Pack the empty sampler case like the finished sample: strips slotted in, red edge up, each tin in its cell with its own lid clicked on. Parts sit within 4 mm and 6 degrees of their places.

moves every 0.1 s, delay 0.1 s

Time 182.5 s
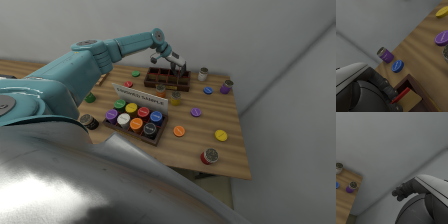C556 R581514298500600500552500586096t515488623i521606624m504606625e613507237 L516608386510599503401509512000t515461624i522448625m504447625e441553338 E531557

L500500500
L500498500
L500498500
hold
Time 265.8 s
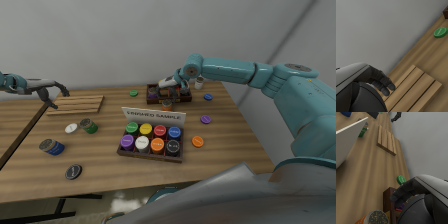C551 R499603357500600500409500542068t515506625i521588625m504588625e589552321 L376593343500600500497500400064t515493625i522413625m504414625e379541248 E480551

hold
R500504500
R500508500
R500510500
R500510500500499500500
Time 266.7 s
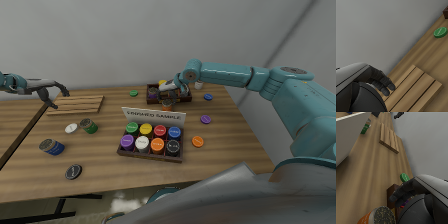C551 R499609357500600500409500541068t515506625i521588625m504588625e588554321 L376593343500600500497500400064t515493625i522413625m504414625e379541248 E480551

R500510500t500507500i500492500m500492500
R500509500t500511500i500488500m500488500
Rt500500499i500499500m500499500
Rt500505500i500497500m500499500
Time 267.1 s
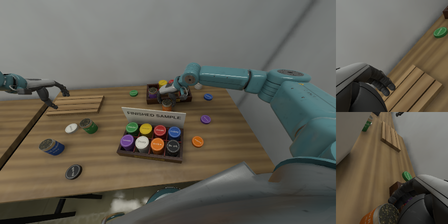C551 R499613357500600500409500541054t515512625i521581625m504581625e588556320 L376593343500600500497500400064t515493625i522413625m504414625e379541248 E480551

Rt501511499i500493499m500496499
Rt501519498i500487499m500492499
Ri500489499
Rt501516497i500488498m500493499
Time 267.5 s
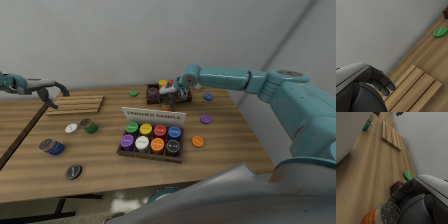C551 R499613357500600500409500541046t515517624i521577625m504578625e588556320 L376593343500600500497500400064t515493625i522413625m504414625e379541248 E480551

R501495500t501515497m500494499e501494501
R501489500t501513498i499490498m500495499
R500485500t501511498i499492499m500496499
R499485499t501510499i499494499m500497499
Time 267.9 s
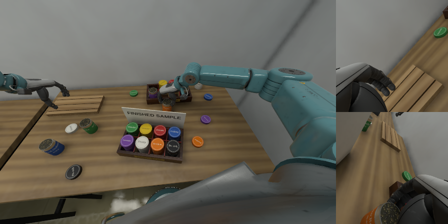C551 R500611357500600500409500541045t515516624i521576625m504577625e588554321 L376593343500600500497500400064t515493625i522413625m504414625e379541248 E480551

R499485500t500509499
R500486500t500508499i500495499m500498500
R500492500
hold
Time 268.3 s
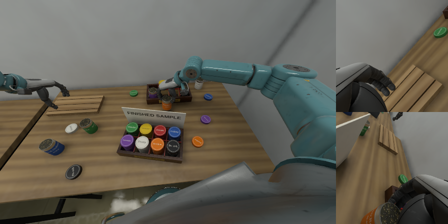C551 R499605357500600500409500541046t515516624i521576625m504577625e589552321 L376593343500600500497500400064t515493625i522413625m504414625e379541248 E480551

hold
hold
R502490505
R505481512
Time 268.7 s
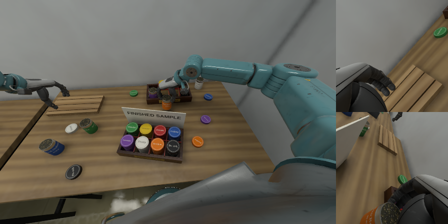C551 R499605357500600500409500541046t515516624i521577625m504577625e588551321 L376593343500600500497500400064t515493625i522413625m504414625e379541248 E480551

R511476526
R516478537501500499500
R519480544502500499500
R518485543502500499500
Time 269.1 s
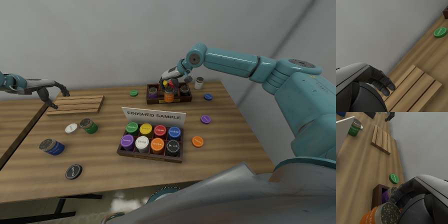C551 R504595369501600501409500541046t515516624i521577625m504577625e587548322 L376593344500600500497500400064t515493625i522413625m504414625e379541248 E480551

R515489535
R510492525
R505496513501501500500
R502499505
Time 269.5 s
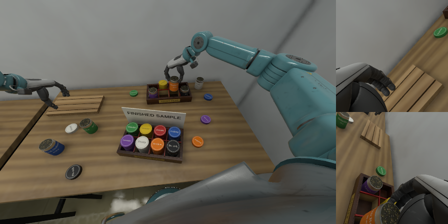C551 R510591382501600502409500541046t515516624i521577625m504577625e583547324 L376593343500600500497500400064t515493625i522413625m504414625e379541248 E480551

R501500500
hold
hold
R500505500501500500500
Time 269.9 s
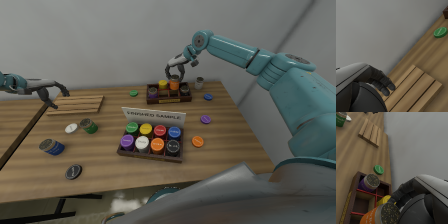C551 R510591383501600503409500541046t515516624i521577625m504577625e584547324 L376593344500600500497500400064t515493625i522413625m504414625e379541248 E480551

R500510500501499499500
R500515500e500503499
R499518500500500500500e500504499
R499523500
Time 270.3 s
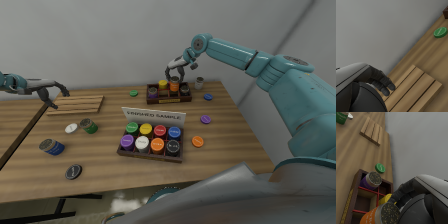C551 R510596383502600504409500541046t515516624i521577625m504577625e584548324 L376593344500600500497500400064t515493625i522413625m504414625e379541248 E480551

R500526500
R500526500
R500523500
R500517500
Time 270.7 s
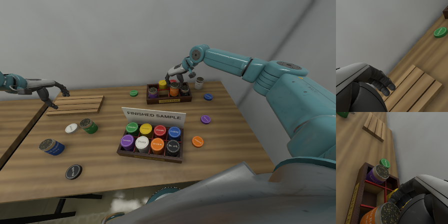C551 R510605383502600504409500541046t515516624i521577625m504577625e583552323 L376594343500600500497500400064t515493625i522413625m504414625e379541248 E480551

R500512500t500506500i499496500
R500508500t500502500i500499500m500499500
R501506500t500499500i500501500m500501500
R500504500t500499500i500501500m500502500
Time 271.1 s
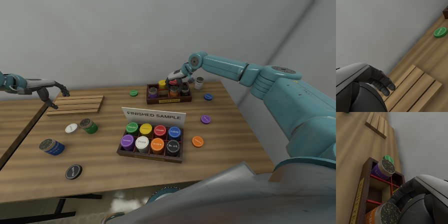C551 R510611383502600504409500541047t515515624i521577625m504577626e582555323 L376593344500600500497500400064t515493625i522413625m504414625e379541248 E480551

Rt500498500i500502500m500502500
Rt500498500i500502500m500503500
Rt500495500i500506500m500506500
hold
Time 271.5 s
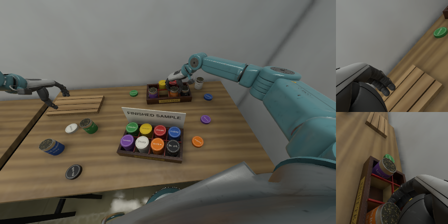C551 R510612383502600504409500541051t515513624i521579625m504580626e582555323 L376593344500600500497500400064t515493625i522413625m504414625e379541248 E480551

hold
hold
R501488500i500501500
R502477498500499500500t500498500i500502500m501502500
